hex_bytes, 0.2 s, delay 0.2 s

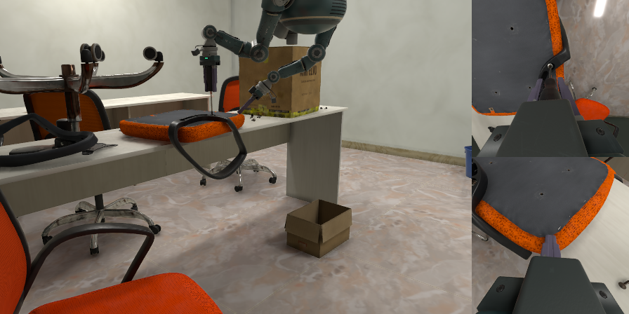R 17 243 1809, -71 71 -1, -2 0 100, 0. L -109 117 1610, 0 100 0, 81 0 -58, 30. Camera 1075, 0 25 97, 100 1 0

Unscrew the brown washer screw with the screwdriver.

800800800800800800FFF800800800800800800FF1
